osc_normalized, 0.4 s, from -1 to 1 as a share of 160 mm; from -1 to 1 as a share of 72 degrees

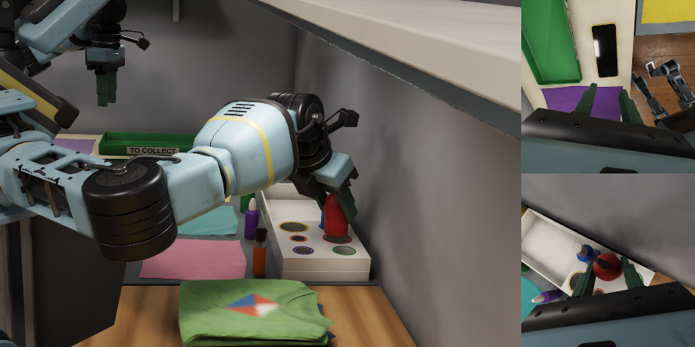R 565 -477 875, 59 12 -80, 21 -98 0, 44. L 454 222 940, 0 0 -100, -71 -71 0, 40. Base. Camera -166 -1295 1239, 55 79 -28, 83 -56 5

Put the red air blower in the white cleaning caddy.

[0.010, -0.014, -0.045, 0.000, 0.000, 0.000, 0.38, 0.000, 0.000, 0.000, 0.000, 0.000, 0.000, 0.27, 0.000, 0.000, 0.000]
